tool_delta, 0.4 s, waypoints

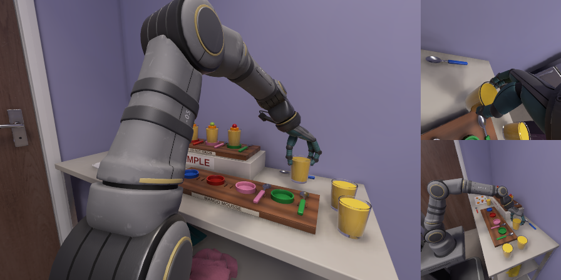R 261 180 541, 0 100 1, 100 0 9, 47, tips 13 10 105, 20 70 106, 5 70 105. Base. Camera 283, 0 21 98, 100 0 0

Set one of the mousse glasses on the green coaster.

R460446485500500534485t500514498i499493500m500491499 B500500500
